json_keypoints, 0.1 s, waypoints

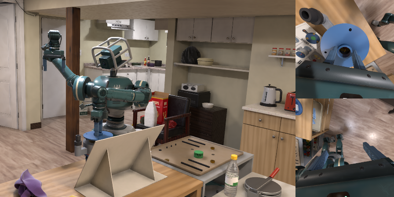R 297 -292 467, 0 0 -100, 0 -100 0, 110. L 603 119 198, 1 0 -100, -100 -4 -1, 45. Base. Camera 1984 637 652, -97 -19 -18, -20 98 5
{"right": {"points": [296.9, -292.0, 587.0, 296.9, -226.9, 467.0, 296.9, -356.9, 467.0]}, "left": {"points": [602.2, 119.7, 318.0, 570.7, 117.9, 197.7, 636.0, 120.9, 198.3]}, "base": [0.0, 0.0, 0.000]}

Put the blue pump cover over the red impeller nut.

{"right": {"points": [296.9, -292.1, 586.7, 296.9, -227.1, 466.7, 296.9, -357.1, 466.6]}, "left": {"points": [602.1, 118.8, 317.0, 575.0, 117.7, 196.8, 630.8, 120.6, 197.2]}, "base": [0.2, -0.4, 0.000]}
